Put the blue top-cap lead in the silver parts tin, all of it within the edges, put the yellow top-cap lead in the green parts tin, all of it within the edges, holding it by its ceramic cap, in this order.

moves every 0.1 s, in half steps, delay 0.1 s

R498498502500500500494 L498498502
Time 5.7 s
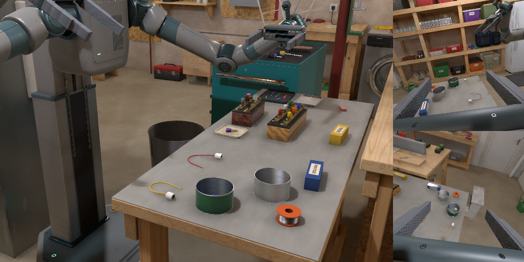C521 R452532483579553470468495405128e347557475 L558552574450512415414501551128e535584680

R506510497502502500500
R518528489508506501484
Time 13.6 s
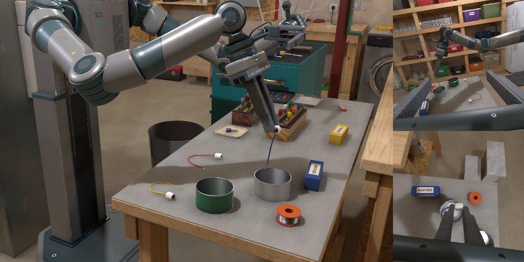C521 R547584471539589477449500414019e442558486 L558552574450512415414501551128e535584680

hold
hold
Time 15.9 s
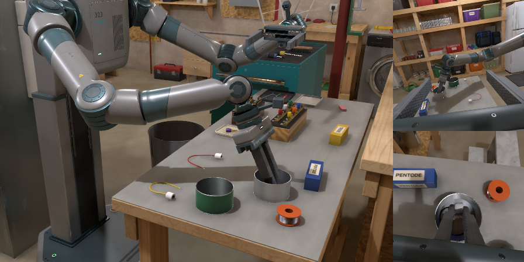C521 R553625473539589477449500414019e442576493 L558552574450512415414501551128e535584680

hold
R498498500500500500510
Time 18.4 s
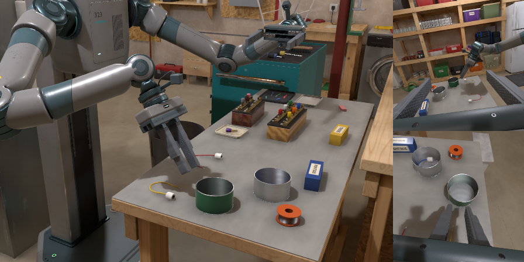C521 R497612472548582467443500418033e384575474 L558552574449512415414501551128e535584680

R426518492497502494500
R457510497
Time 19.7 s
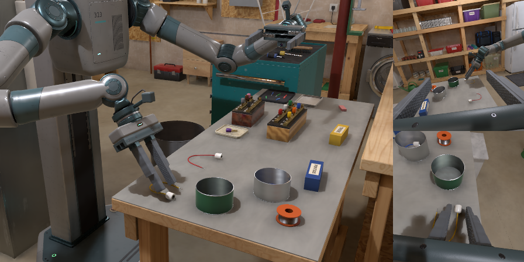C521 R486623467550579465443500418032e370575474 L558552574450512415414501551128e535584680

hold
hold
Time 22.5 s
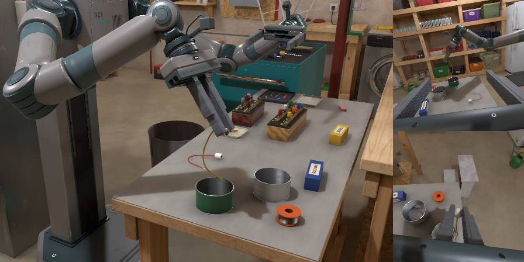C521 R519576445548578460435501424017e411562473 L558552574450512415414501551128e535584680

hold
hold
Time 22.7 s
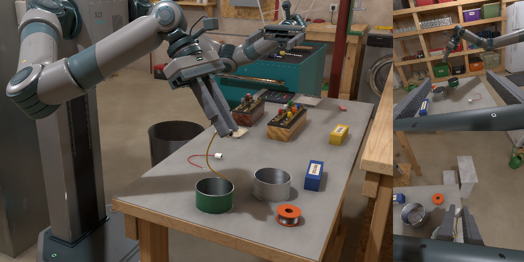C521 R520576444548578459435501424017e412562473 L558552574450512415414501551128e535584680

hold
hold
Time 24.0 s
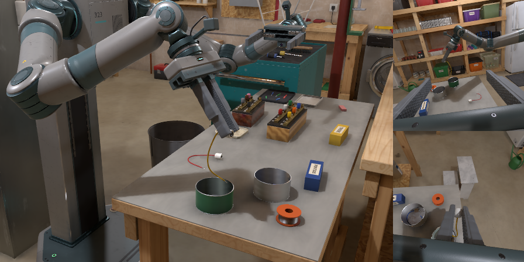C521 R520576444548578459435501424017e412562473 L558552574450512415414501551128e535584680

R515586526
R516604524
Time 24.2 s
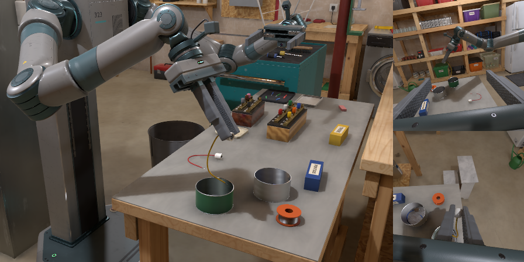C521 R521581446548578459435500424017e412566474 L558552574450512415414501551128e535584680

R511612518
R503610516
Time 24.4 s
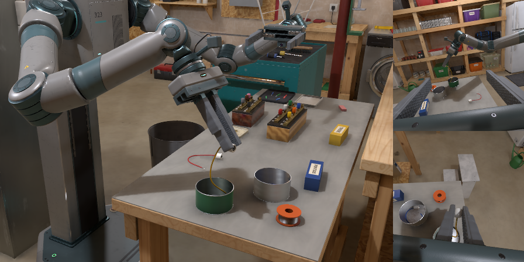C521 R522587447548578459434500424017e411568475 L558552574450512415414501551128e535584680

R488602522
R475592535
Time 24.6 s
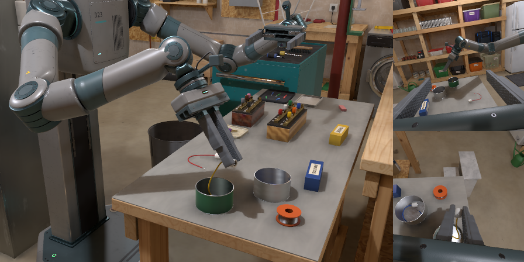C521 R523599449548578458434500425017e409574476 L558552574450512415414501551128e535584680

R469584546
R470576550
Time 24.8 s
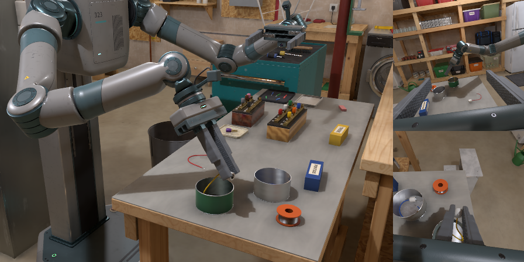C521 R521607451548577458434500424017e406578477 L558552574450512415414501551128e535584680

R476570539
R484564525
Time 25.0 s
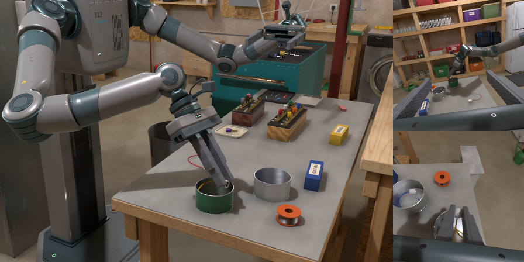C521 R519613455548577458434500424017e403581478 L558552574450512415414501551128e535584680

R490556514
R493546507
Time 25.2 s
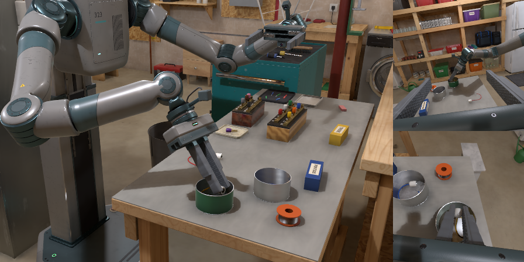C521 R518618457548577458435500424017e402583479 L558552574450512415414501551128e535584680

R496532503e499510504
R496520501e502504502
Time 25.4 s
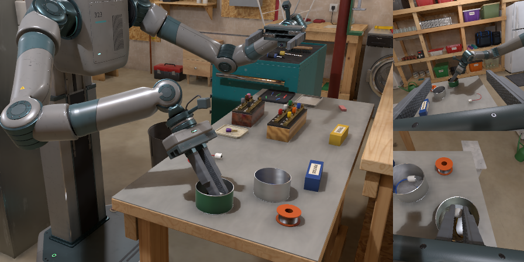C521 R517622458548577458435500424017e401585480 L558552574450512415414501551128e535584680

R498510500
hold
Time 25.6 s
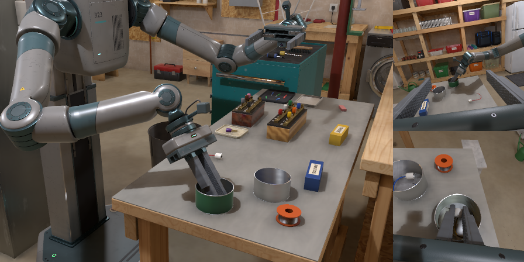C521 R517624457548577458434500424017e401585479 L558552574450512415414501551128e535584680

hold
hold
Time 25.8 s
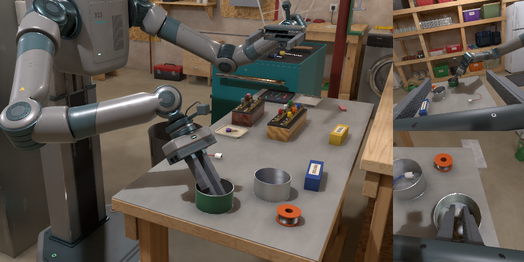C521 R517625457548577458435500424017e401585479 L558552574450512415414501551128e535584680

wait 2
R498498502500500500510
R498498502500500500507
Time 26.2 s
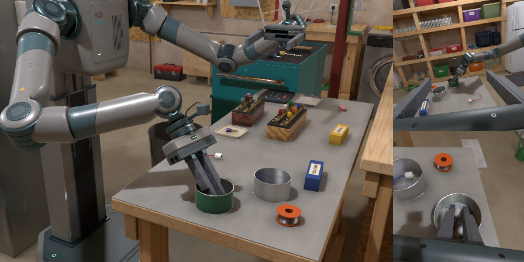C521 R517625457548577458435500424017e401585479 L558552574450512415414501551128e535584680

hold
hold
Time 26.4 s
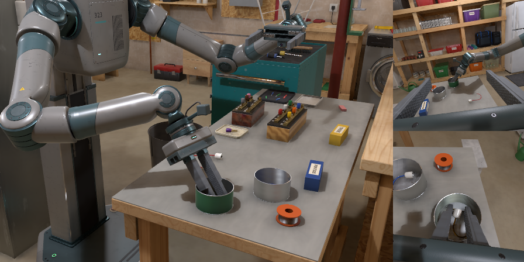C521 R517625457548577459435500424024e401585479 L558552574450512415414501551128e535584680

R495484505
R488464510
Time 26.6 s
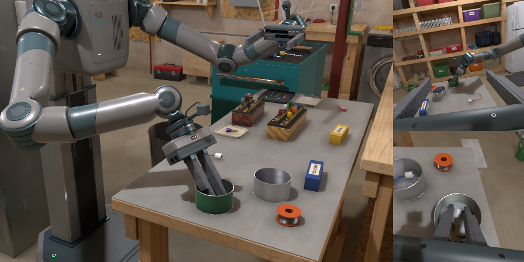C521 R517625457548578459435500424024e401585479 L558552574450512415414501551128e535584680

R481436518
R474414525
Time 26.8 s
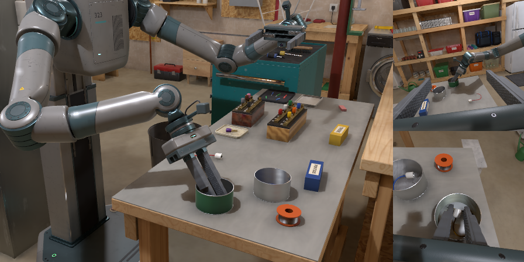C521 R516622458548577459435500424024e400583478 L558552574450512415414501551128e535584680

R463400535500500500511
R451398545
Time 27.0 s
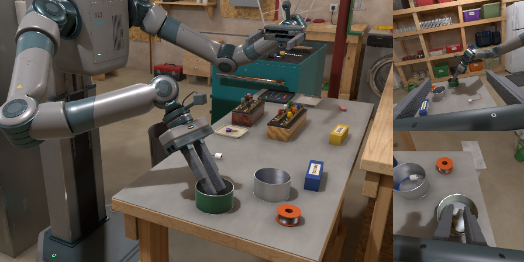C521 R515617460548577458435500424024e399582478 L558552574450512415414501551128e535584680

R436406556500500500518
R426416565
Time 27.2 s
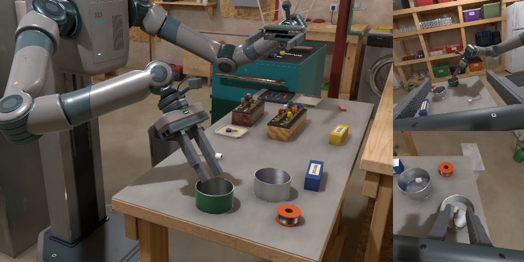C521 R511609463548577458435500424035e398579476 L558552574449512415414501551128e535584680

R428428563500500500507
R438446555500500500500
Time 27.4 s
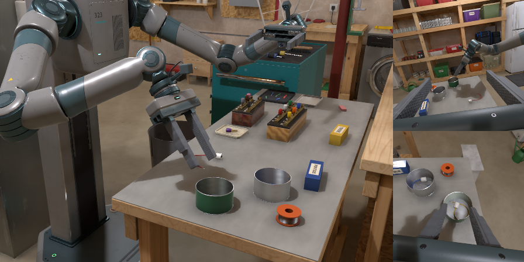C521 R506602467548577458435500424053e395576475 L558552574449512415414501551128e535584680

R458464538
R477480522
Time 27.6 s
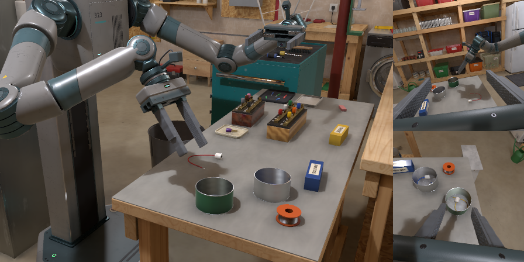C521 R499596473549577458435500424060e392574473 L558552574449512415414501551128e535584680

hold
hold
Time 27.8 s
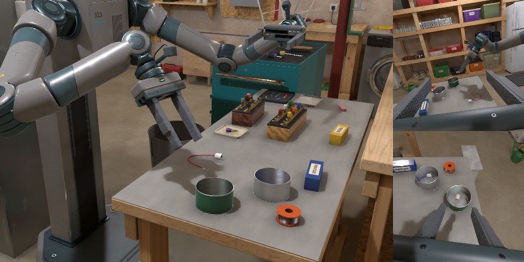C521 R498594475548577458435500424060e392574473 L558552574450512415414501551128e535584680

hold
hold
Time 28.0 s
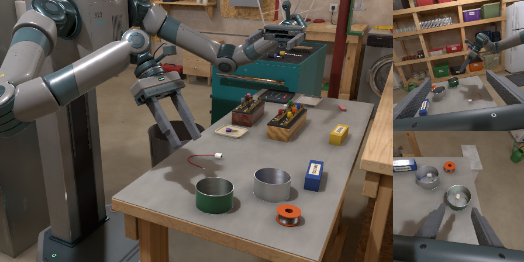C521 R498594475548577458434500424060e392574473 L558552574450512415414501551128e535584680

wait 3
R499498504
hold
hold
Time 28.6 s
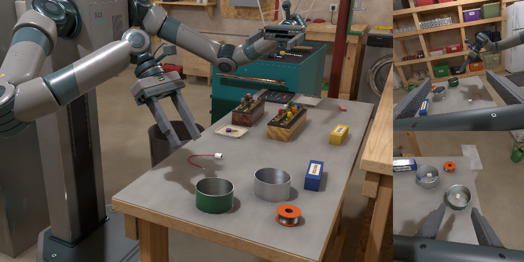C521 R498594475548577458434500424060e392574473 L558552574450512415414501551128e535584680

hold
hold
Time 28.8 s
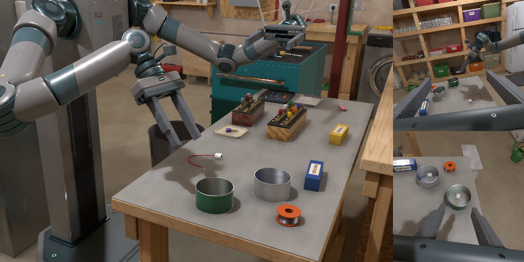C521 R498594475548577458434500424060e392574473 L558552574450512415414501551128e535584680

hold
hold
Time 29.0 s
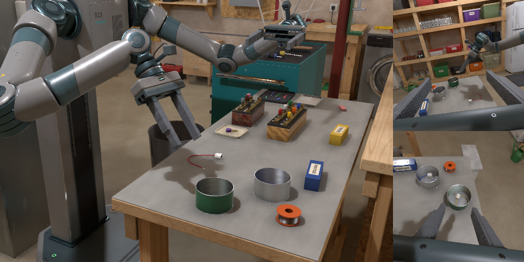C521 R498594475548577458434500424060e392574473 L558552574450512415414501551128e535584680

hold
hold
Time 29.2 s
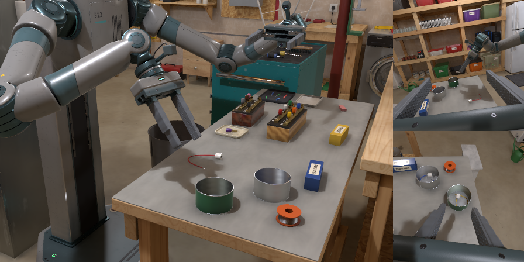C521 R498594475548577458435500424060e392574473 L558552574450512415414501551128e535584680

hold
hold
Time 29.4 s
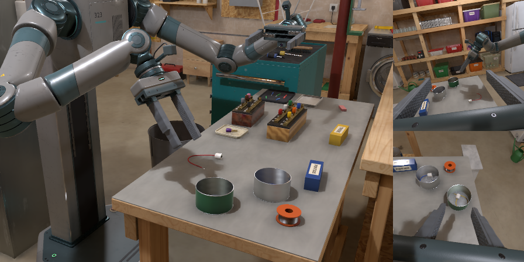C521 R498594475548577458435500424060e392574473 L558552574450512415414501551128e535584680

done
